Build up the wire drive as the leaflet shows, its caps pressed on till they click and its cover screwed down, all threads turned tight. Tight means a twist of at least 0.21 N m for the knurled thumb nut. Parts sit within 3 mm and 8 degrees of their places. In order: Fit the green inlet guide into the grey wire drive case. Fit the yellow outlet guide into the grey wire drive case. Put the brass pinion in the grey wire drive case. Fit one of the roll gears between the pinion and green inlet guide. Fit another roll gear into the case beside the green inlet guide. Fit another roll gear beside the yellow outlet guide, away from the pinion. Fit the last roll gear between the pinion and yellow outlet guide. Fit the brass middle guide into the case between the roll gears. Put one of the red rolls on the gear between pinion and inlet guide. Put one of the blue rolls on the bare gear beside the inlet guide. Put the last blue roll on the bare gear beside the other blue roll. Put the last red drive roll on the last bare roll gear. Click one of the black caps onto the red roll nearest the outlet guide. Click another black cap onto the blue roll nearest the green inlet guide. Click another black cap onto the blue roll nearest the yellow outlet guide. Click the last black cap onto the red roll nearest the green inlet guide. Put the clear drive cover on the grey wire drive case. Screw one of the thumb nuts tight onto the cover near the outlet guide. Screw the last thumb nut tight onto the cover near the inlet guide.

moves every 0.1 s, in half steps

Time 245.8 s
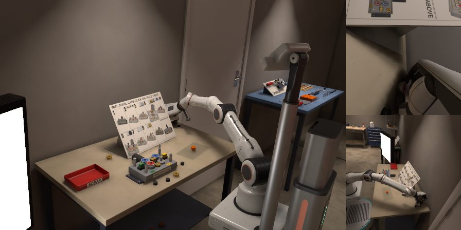C520 R502698751497581558400500494017t524539654i524594655m509561600r486557590l470556580e575629625

Rm500500495r500500496l501501497
Rm500500496r500501496l500501497
Rm500500496r500501496l500501497
R501496497i501496498m500500496r500501496l500501497
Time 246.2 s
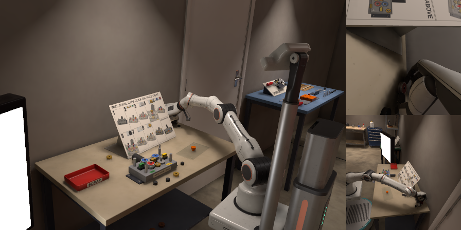C520 R502697751497581558400500494018t524539655i524595656m509561595r486558585l470558577e575629625

R501486497m500500496r499501496l500501497
R503476498
R518464494m500502498r499502498l500501498
R537460488m500502498
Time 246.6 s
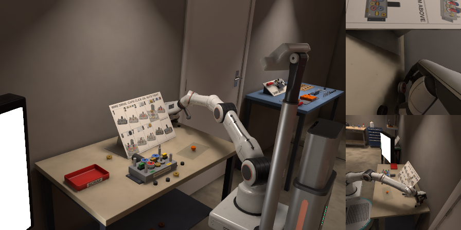C520 R503694751497581559400500494018t524539655i524594656m509562591r486559581l469559573e576626624

R561464474t500505498i500495498r500502499
R580470458t501506498i501494498m500501499r500502499
R582482438t501507498i501493498
R571494424t501508497i502492497
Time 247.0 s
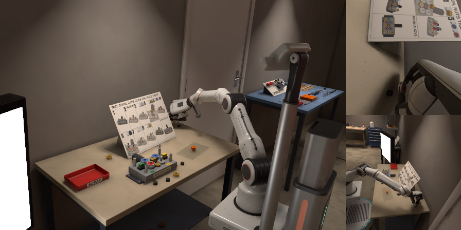C520 R518688743496580559400499494019t524539654i524594656m509564589r486561580l469560572e585610615

R554510418t501510497i502491497
R535518422i501491497
R520526440t501510497i501490497
R512528461
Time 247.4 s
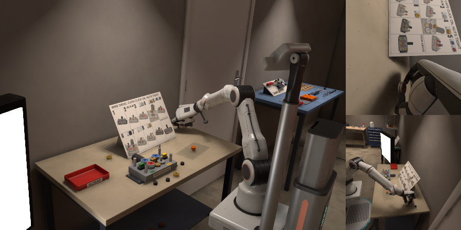C520 R527691727496580560400499494018t524540654i524594656m509564589r486561580l469560572e590598604

R503520482
hold
R501498497
hold
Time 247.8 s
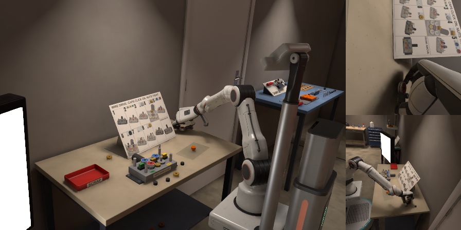C520 R527694725496581559400500494018t524539654i524594656m509564589r486561580l469560572e590598603

hold
R501502497
R502508499
R502510499
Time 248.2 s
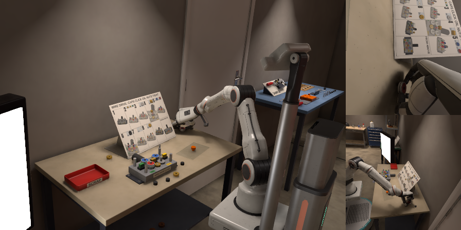C520 R527695725496581558400500494018t524539654i524594656m509564589r486561580l469560572e590598603

R502508499
R501506497
R501504497
hold
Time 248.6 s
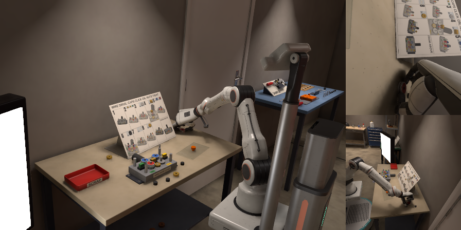C520 R527697725496581558400500494018t524539654i524594656m509564589r486561580l469560572e589598604

hold
Rt500508497i501492497
Rt500503499i500497499
Rt500499500i500501500
Rt500499500i500501500
Rt500498500i500502500
R500500500t500498500i500502500
Rt499495501i499505499m500499502r500499501l500499501
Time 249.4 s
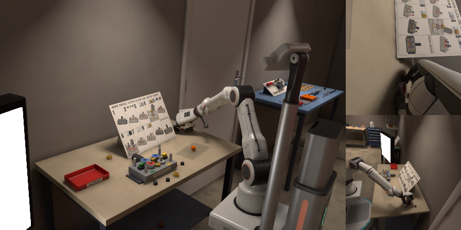C520 R527697725496581558400500494022t524537655i524596657m509564589r486561580l469560572e589599604

R501498497t499495500i499505500m500499508r500497504l501498505
Rt499494501m500499508r500498504l500498504
Rt500496500i500501500m500500509r500498509l501498508
R502496499m500500508l500499505
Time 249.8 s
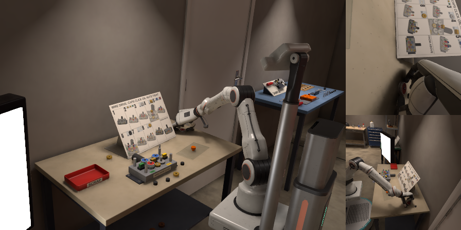C520 R527697725496581558400500494030t523531655i523601656m509563599r486558587l469556579e589599604

R502482499496502500500m500499507r500499504l500500504
R500466500490504499500t500501500r500500503l500500502
R498464504474506499500t500502500r500500503l501500502
R497474506456510500500m500500501l501500502
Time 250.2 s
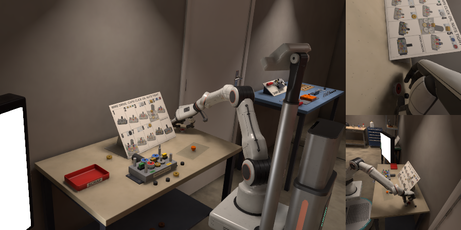C520 R527692725499589547400500497029t523531655i523601656m509562605r486558592l469556583e589600605

R501484509447514501500r500500502l501500502
R502486508447516501500l501499501
R503488505453514502500l500499501
R504488502458512504500
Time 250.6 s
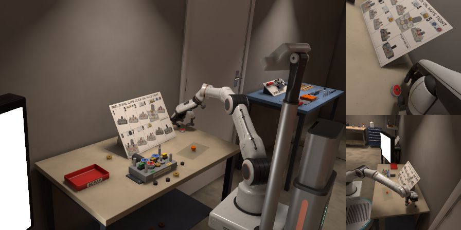C520 R528690725501599511400500508028t523532655i523601656m509562605r486557593l470556584e587614619

R503490501467510503500
R502496499482506501500
Rl501500500
hold
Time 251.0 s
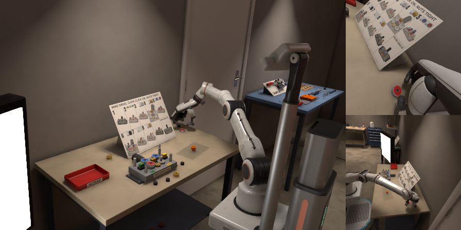C520 R528689725500600500401500512028t523532655i523601656m509562605r486557593l470555584e586624626

hold
R499514491
R499530487
R499532491
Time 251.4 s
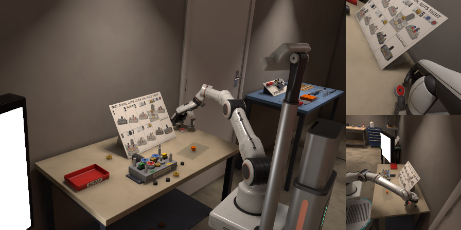C520 R528694723500600500401500512028t523532655i523601656m509562605r486558593l470556584e587622625

R500526496
R501524497
R501522497
R501510497
